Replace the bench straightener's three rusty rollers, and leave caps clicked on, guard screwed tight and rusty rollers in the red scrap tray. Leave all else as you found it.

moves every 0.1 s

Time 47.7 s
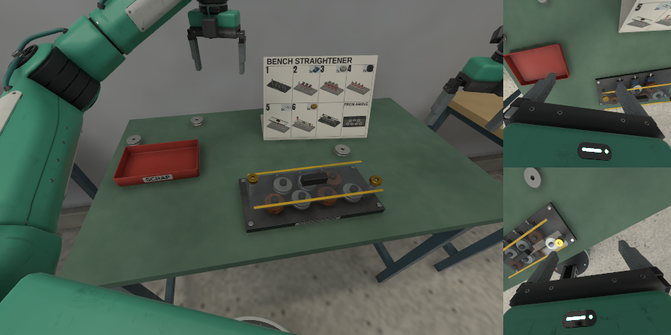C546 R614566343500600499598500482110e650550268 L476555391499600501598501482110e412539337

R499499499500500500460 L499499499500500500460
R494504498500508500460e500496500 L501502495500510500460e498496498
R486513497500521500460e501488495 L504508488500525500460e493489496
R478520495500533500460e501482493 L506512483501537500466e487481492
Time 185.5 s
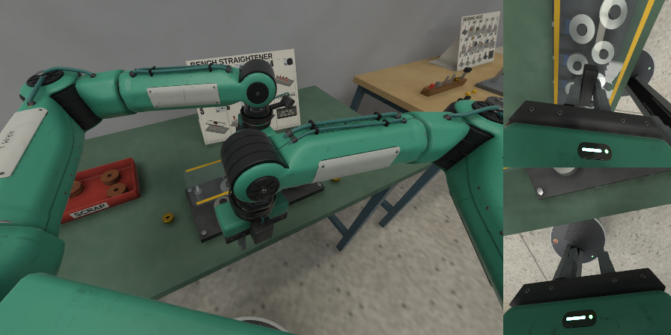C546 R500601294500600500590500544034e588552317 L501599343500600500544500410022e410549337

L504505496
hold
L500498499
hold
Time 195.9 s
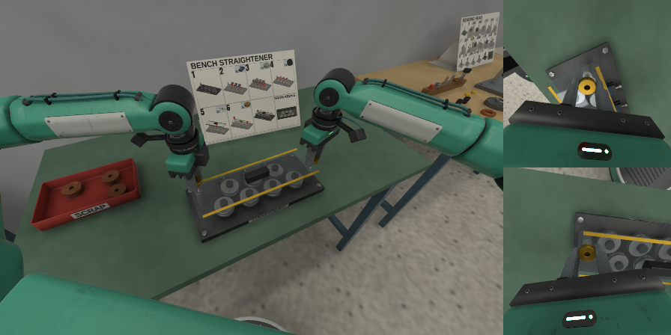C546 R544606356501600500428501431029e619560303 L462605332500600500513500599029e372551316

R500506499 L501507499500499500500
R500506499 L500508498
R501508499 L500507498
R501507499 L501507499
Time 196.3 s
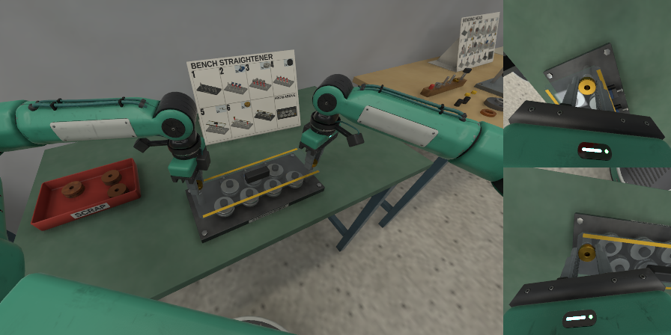C546 R544609356501600500428501431029e620562302 L462609332499600500512500599029e372553316

L501504499
hold
hold
R501503498500523500500 L501501499500523500500
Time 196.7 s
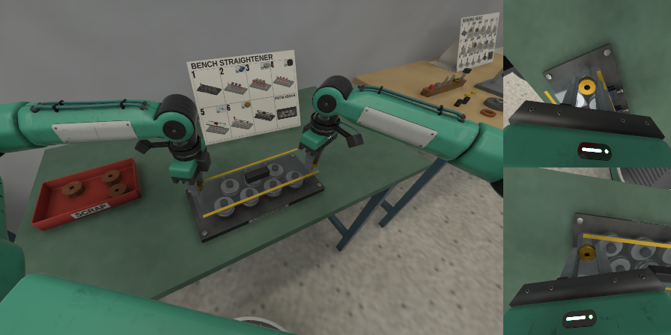C546 R544609356501600500428501431029e620562303 L462610332499600500512500599029e372553316

R501504498500546501500 L501501499500546500500
R501504498500555501500e500504500 L501501499499554500500e500500501
R501504498500556501500e500501500 L501501499499556500500
R501503498499556501500 L501501499499556500500
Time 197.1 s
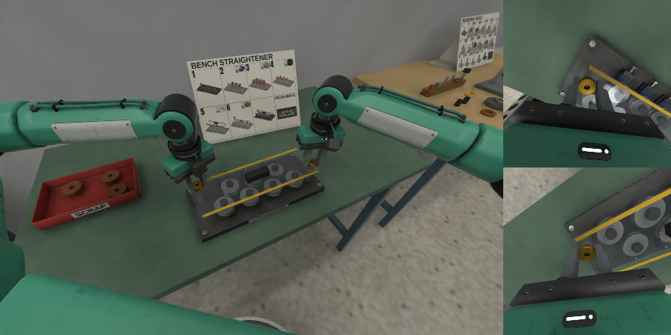C546 R544609356500600501400500496029e620563303 L462609332499600501575500566029e372553316

R501503498499557501500 L501501499499557500500
R501503498499556501500 L501501499499556500500e501503501
R501503498500557501500 L501501499499557500500
R501503498500557501500 L501501499499557500500e501501501
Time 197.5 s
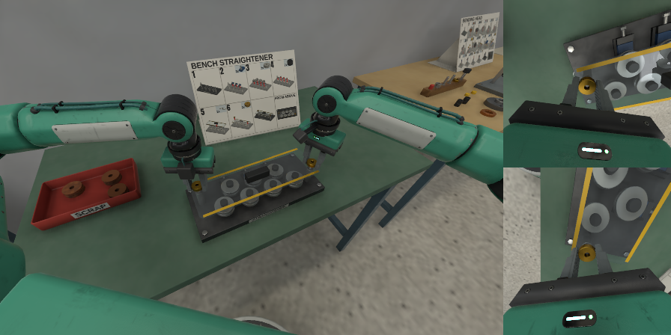C546 R544609356501600501423500563029e620564303 L462609332500600501600500500029e372554316

R501503498500556501500 L501501499499556500500
R501503498499556501500 L501501499499556500500
R501503498500556501500e499505500 L501501499499556500500e502501501
R501503498500556501500 L501501499500556500500
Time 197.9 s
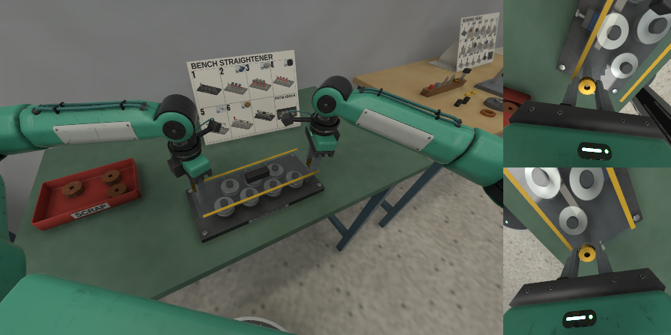C546 R544610356501600501504499600029e619566303 L462610332499600500560500420029e372554316

R501503498500557501500 L501501499500557499500
R501503498500557501500e499505500 L501501499499557499500e502501500
R501503498499556501500 L501501499499556500500
R501503498499556501500 L501501499500556500500
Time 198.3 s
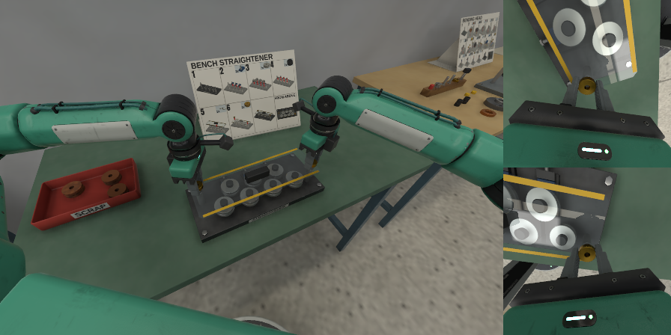C546 R544609356501600501576499565029e619567303 L462610332500600500482500402029e372554316

R501503498500557501500 L501501499500557500500e501502501
R501503499500557501500 L501501499499557500500
R501503499499556501500e499506500 L501501499499556500500
R501503499499556501500 L501501499499556500500e501500501
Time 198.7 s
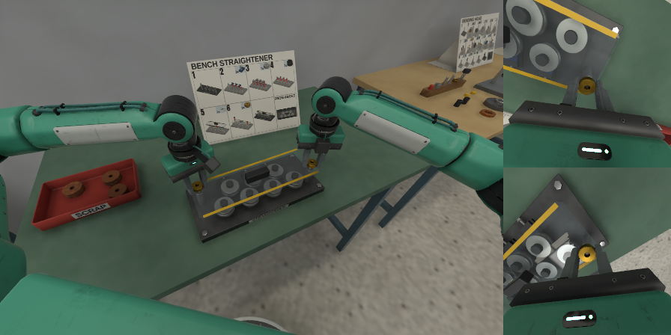C546 R544610356501600501599499487029e618569303 L462610332500600500415500447029e372555316

R501503499500556501500 L501501498499556500500
R501503499500557501500e500506499 L501501498499556500500
R501503499500556501500 L501501498499556500500
R500503499500556501500 L501501498499556500500
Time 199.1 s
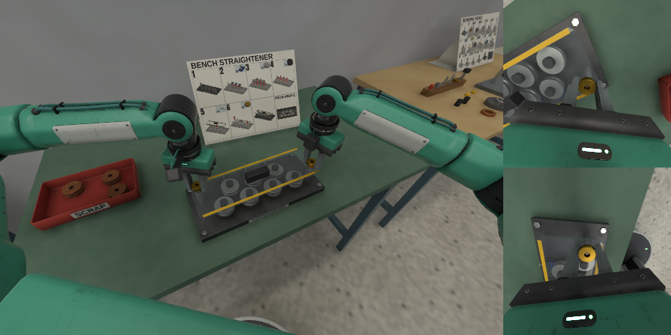C546 R544609356501600500558499419029e618570303 L462610332499600500404499526029e372555316

R500503499501556501500 L500501498499556500500e499502500
R500503499501557501500 L500501498499557500500
R500503499501552501500e500507499 L500501498499553500500e500500502
R500503499501533501500 L500501499499534500500
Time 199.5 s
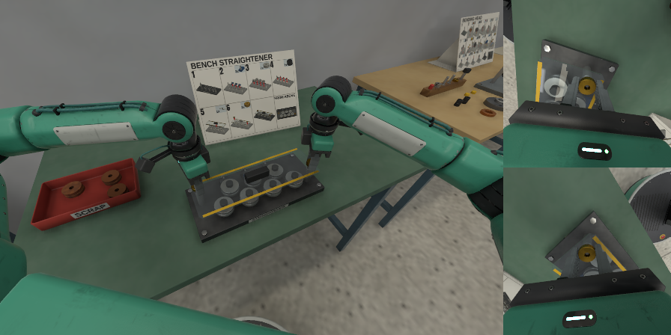C546 R544610356501600500482500402029e617573303 L462610332499600500452499588029e372555316

R500503499500513501500
hold
hold
R500503499500501500514 L500501499500500500515
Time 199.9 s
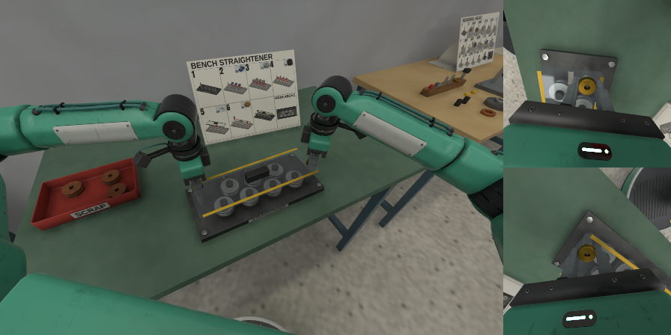C546 R544610356501600500471500404029e617573303 L462610332499600500462499593029e372555316

L500501499500500500513
hold
hold
R501498498501487500500 L501499498500488500500
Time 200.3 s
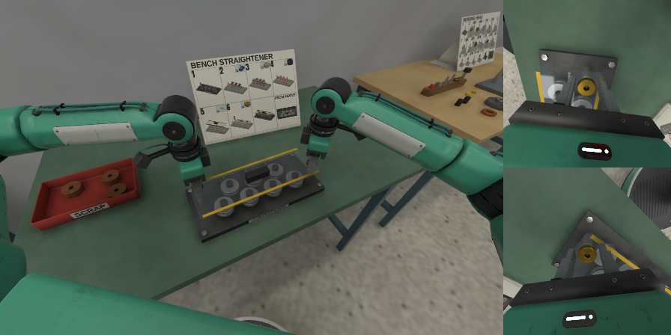C546 R544611356501600500470500404043e617574302 L462610332499600500462499593042e372555315

R501498499501465500500 L501499498500466500500
R501499499500449500500 L500499498500450500500e500499500
R501499499500444500500e500494501 L500499499500444500500
R500499499500444500500 L500499499500444500500
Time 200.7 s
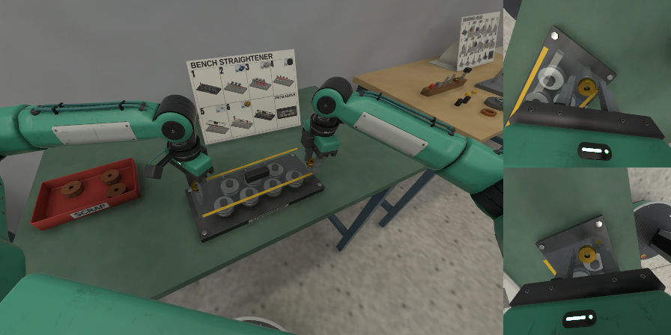C546 R544610356500600500524500403043e618572302 L462610332500600500420500561042e371555315

R500499499500444499500 L501499499501443501500
R501499499500443499500e499493502 L501499499501443501500
R501499499500443500500 L501499499500443500500
R501499499500444500500 L500499499500443500500e500499500
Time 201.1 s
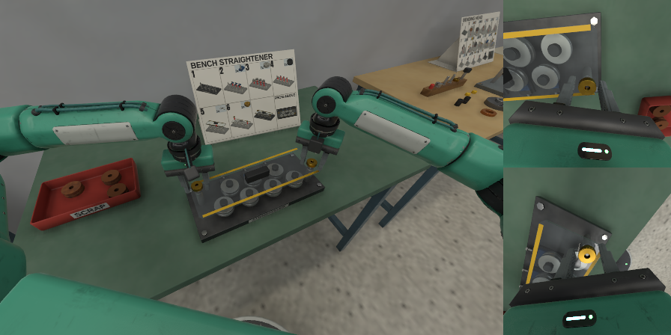C546 R544610356500600500593500463043e618569302 L462610332500600500404500471042e372555315

R500499499501444500500 L500499499500444501500
R500498499501444500500 L500499499501444501500
R500499498500444499500e500495501 L501499499501444500500e501498501
R500499499500443499500 L501499499500443500500
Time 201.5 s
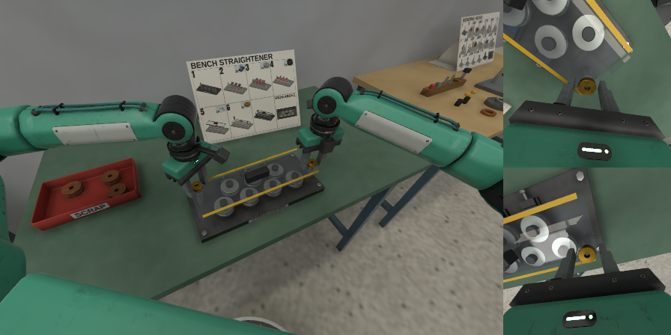C546 R544610356500600500590500544043e619568302 L462610332500600500458500409042e371555315

R500499499500444499500 L500499499500444500500
R501499499500443500500 L500499499500443501500
R501499499500443500500e500495500 L501499498500443501500e502498501
R501499499501444500500 L501499498500444500500
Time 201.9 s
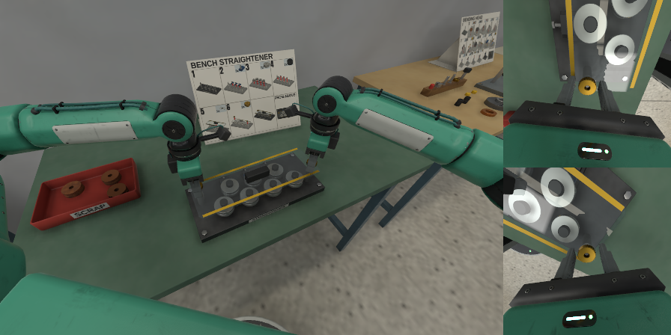C546 R544610356500600500527500596043e619566302 L462610332499600500540500408042e372554316

R500499499501444499500 L501498499501444500500
R500499498501444499500 L500499499501444500500e500499500
R500499499500444500500 L500499499500444500500
R501499499500443500500e499497501 L500499499500443500500
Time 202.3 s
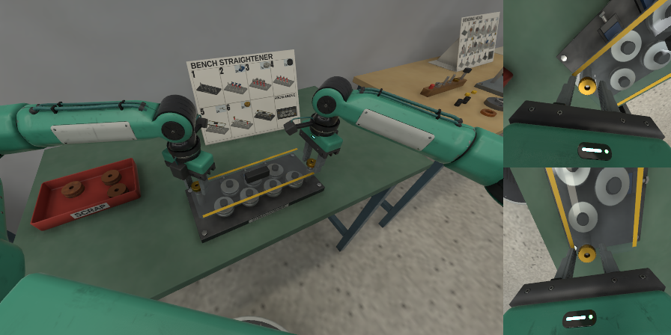C546 R544610356500600500447500585043e619565302 L462610332500600500595500468042e371554315

R501499499500444499500 L501499499500444501500
R500499499501444499500 L501499499500444501500e502498502
R500499499500443500500 L501499499501443500500
R501499498500456500500e499496501 L500499499501456500500
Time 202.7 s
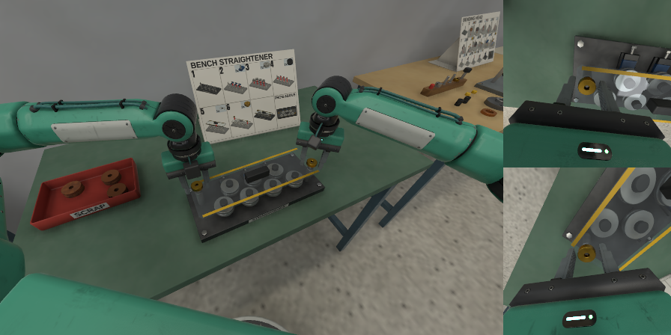C546 R544610356501600500402501518043e619564303 L462609332499600500588500548042e372553315

R500499498500478500500 L500499499500478500500
R500499499
hold
hold
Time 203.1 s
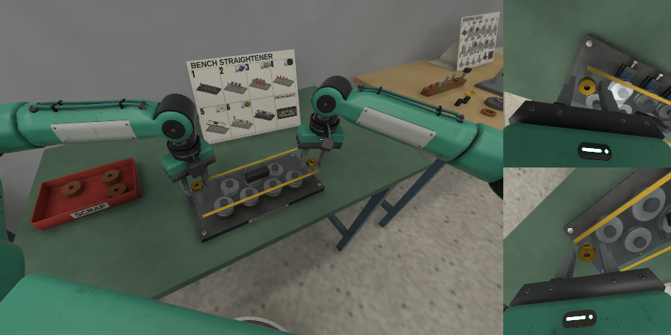C546 R544610356501600500400501499043e619563303 L462609332500600500577500564042e372553315

R500499499501500500481 L501499498500500500482
hold
L500499499
hold
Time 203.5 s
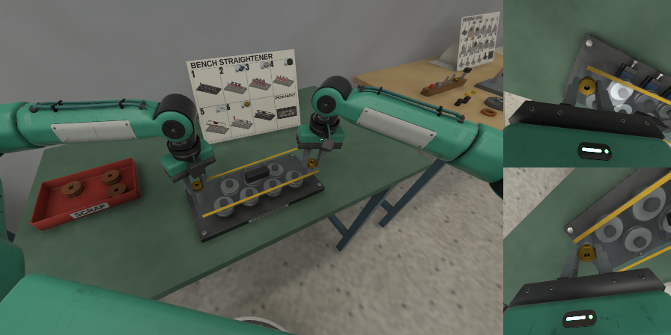C546 R544610356501600501400501499029e619563302 L462609332500600500577500564029e372553315

R500499498500504500500 L500499499500504500500
R500499498500523501500 L500499499500523500500
R500499498500544501500 L500499499500544500500e501499501
R500499498500554501500 L500499499500554500500
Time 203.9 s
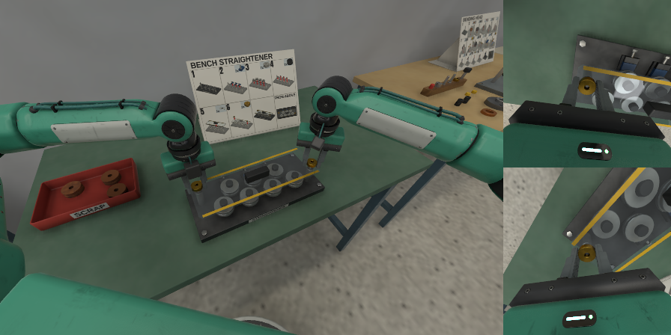C546 R544610356501600501405500531029e619563302 L462609332499600500593501536029e372553315

R500499499500557501500 L500499499500556500500
R500499499500557501500e498503501 L500499499500557499500
R500499499500557501500 L500499499499557499500
R500499499500557501500e499502500 L500499499499557500500e502500501
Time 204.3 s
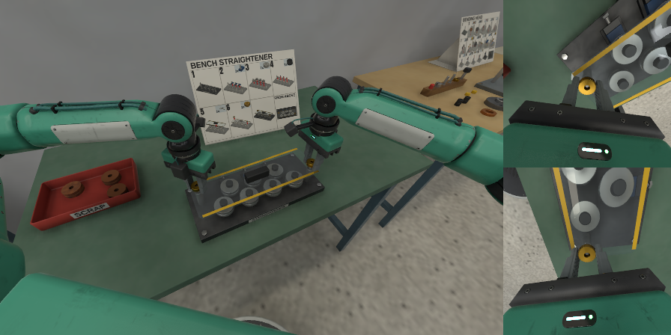C546 R544610356501600500460500591029e619565303 L462610332500600500589500454029e371554315

R500499499500556501500 L500499499500556500500
R500499499500556501500 L501499499500556499500
R500499499500557501500e499503500 L501499499499556500500e502500501
R500499499500557501500 L500499499499557500500
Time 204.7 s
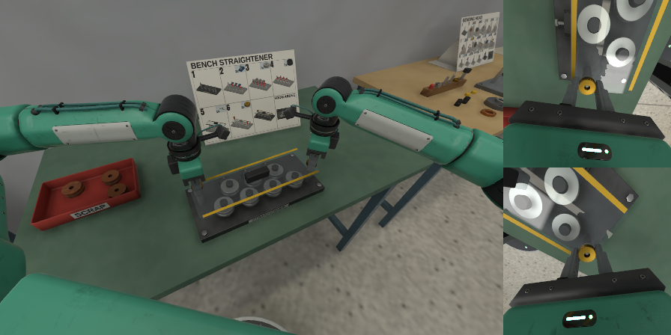C546 R544610356501600500541500591029e619566303 L462610332499600500526500403029e372554316

R500499499500556501500 L500499499499556499500
R500499499500557501500 L500499499499557499500e500502500
R500499500500557501500 L500499499500557500500
R500499500500557501500 L500499499500557500500e501500501
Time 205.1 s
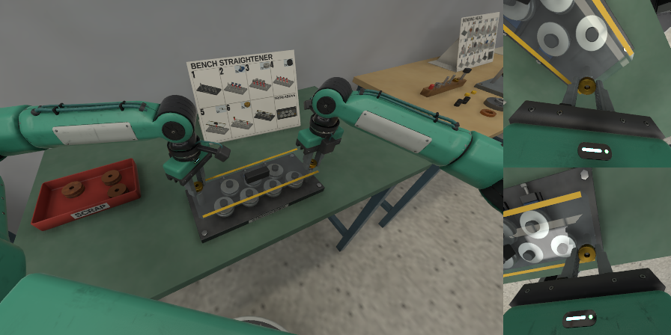C546 R544610356501600500595499531029e619568303 L462610332500600500446500416029e371555316

R500499500500557501500 L500499499500557500500
R500499500500556501500e498504501 L500499499500556500500
R500499500500556501500 L500499499499556500500e501499501
R500499500500557501500 L500499499499557500500
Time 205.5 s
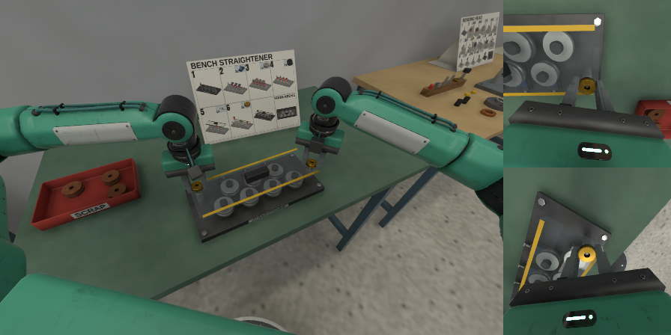C546 R544610356501600500587499450029e618570303 L462610332499600500401500484029e372555316

R501499500501556501500 L500499499500556500500
R501499500501556501500e499504500 L500499499500556499500e502501500
R501499500500557501500 L500499499500556500500
R501499499500557501500 L500499499500557500500
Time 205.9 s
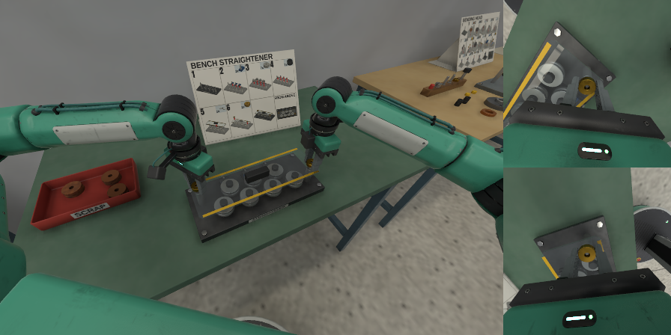C546 R544610356500600500531500405029e618572303 L462610332499600500416499554029e372555316

R501499499501553500500 L500499499499553500500e501500501
R501499499500533500500 L500499499499533500500
hold
hold
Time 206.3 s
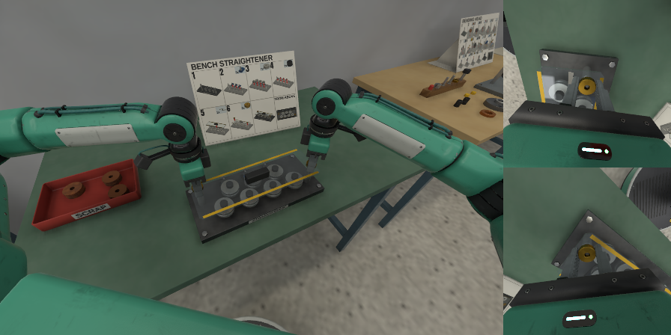C546 R544611356500600500471500404029e617574302 L462611332499600500462499593029e372556316

L500499499500500500500
hold
R501499499500500500515 L500499499500500500514
R501499499500500500513 L500499499500500500513
hold
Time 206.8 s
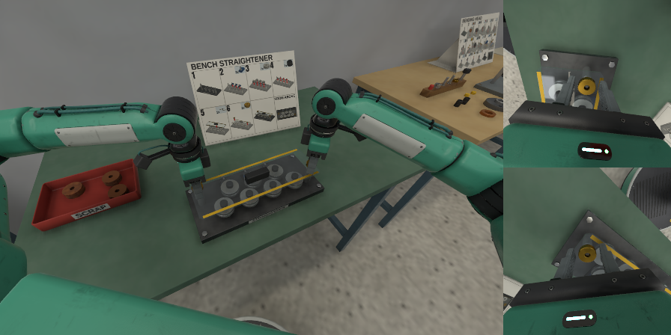C546 R544611356500600500471500404044e618574302 L462611332499600500463499593043e372556316

hold
R500499499501496500500 L501499498500496500500
R500499499501477500500 L501499499500477500500
R500499499500456499500 L501499499500456500500
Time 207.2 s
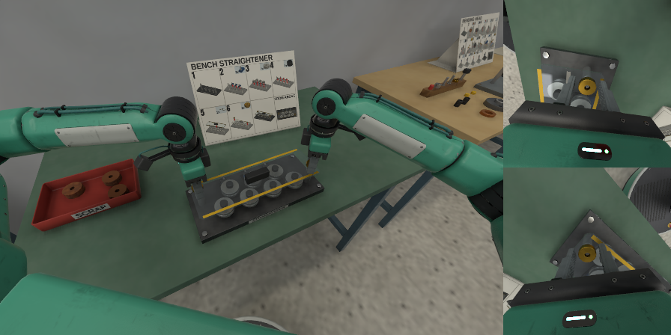C546 R544611356500600501484501401042e618574302 L462611332499600500450500587042e372556316

R500499499500445499500e500493502 L501499499500445500500e501499500
R500499499500443500500 L500499499501443500500
R501499499500444500500 L500498499501443501500
R501499499500444499500 L501499498500444501500
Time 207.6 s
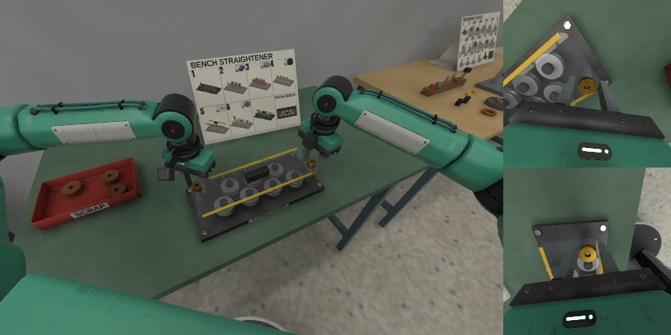C546 R544610356500600500562500421042e618570302 L462609332500600500402500522042e372555315

R500499498500444499500e500494501 L501500498500444500500e502498502
R500499499500444500500 L500499499500444500500
R501499499500444500500 L500498499501444501500
R501499499500444500500e501495500 L501499499501444501500
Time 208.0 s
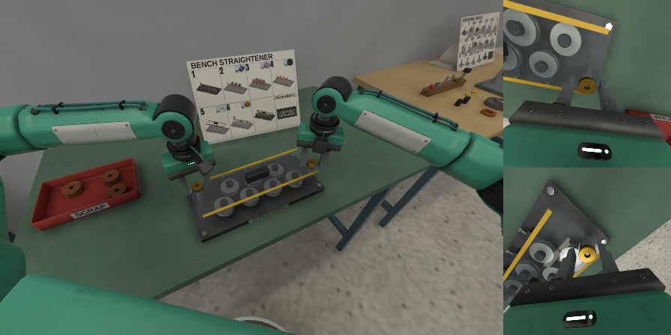C546 R544610356500600500600500493042e619569303 L462610332500600500418500443042e372555316

R500499499501443500500 L501499499500443500500
R500499499501443499500 L500499499500443500500e500496500
R500499498500444499500 L500499499500444500500
R500499499500444500500 L501499499500444501500
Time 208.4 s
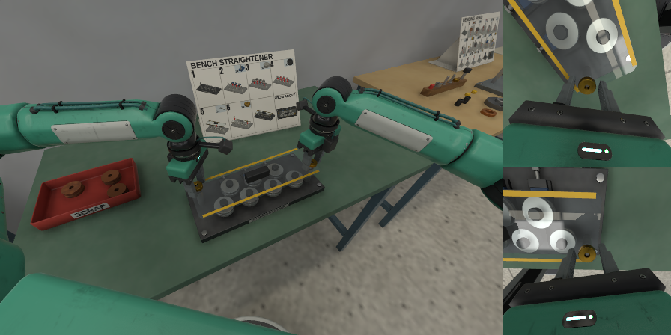C546 R544610356501600500572499569042e619567303 L462610332500600500487500401042e372554315

R500499499500443500500e499497501 L501499499500443501500
R501499499500444499500 L501498499501444500500
R501499499501443499500 L500498499501443500500
R500499499501443500500e500496500 L500499499500443500500e502498500
